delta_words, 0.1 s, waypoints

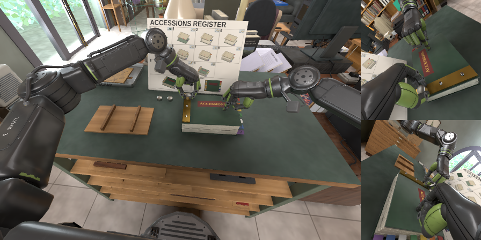R 171 369 380, -34 93 12, -88 -36 30, 0, tips 21 44 80, 17 52 126, 6 44 75, -10 40 66, -20 34 61. L 27 359 444, 0 100 -1, -100 0 -8, 12, tips 21 -36 124, 25 -61 125, 5 -64 124, -10 -42 57, -22 -41 51. Base. Head 7 49. Camera 437, 0 75 66, 100 0 0

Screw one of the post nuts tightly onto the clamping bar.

R right 1 down 10 near 1 tipnear 1 tipright 1t500500500i501497499m500499499r500500500l500500500 L up 1 away 2 cw 7 close 12t500475489i497513495m501511495r500500500l500500500 B500500500 E499500
